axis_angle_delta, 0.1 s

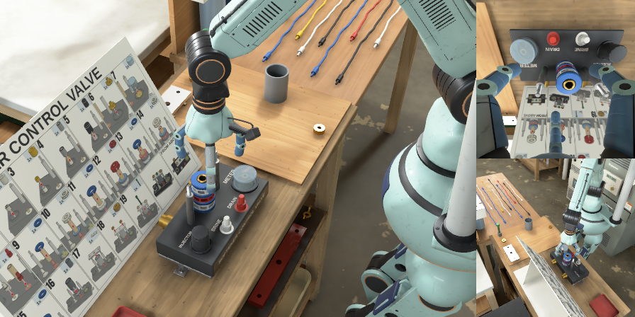R 400 261 152, 0 1 -100, 50 86 1, 113, tips 0 -65 147, 55 32 147, -55 32 147. Base. Camera -49 1047 1067, 31 -63 -71, -89 -45 1

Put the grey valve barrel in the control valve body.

position: -0.8 -4.8 1.4; rotation: -0.62 0.74 -0.27 0.2; gripper: 9.7; thumb: 0.0 0.5 0.0; index: -0.9 -0.6 0.0; middle: 1.0 -0.5 0.0
